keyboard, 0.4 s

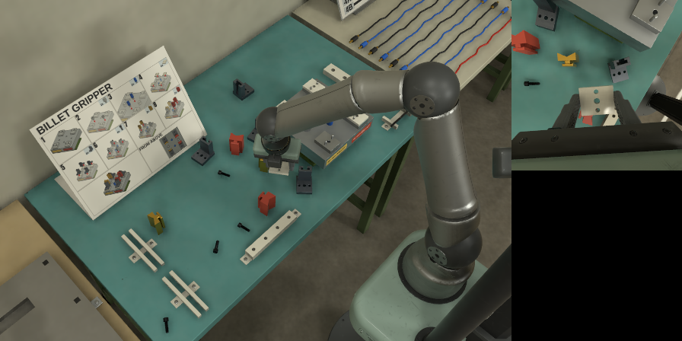R 64 1110 782, 11 97 20, 97 -7 -22, 52. Base. Camera 1251, 0 82 57, 100 0 0

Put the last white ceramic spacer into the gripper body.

> d89 r9 w67 i3 e24 j2 x10
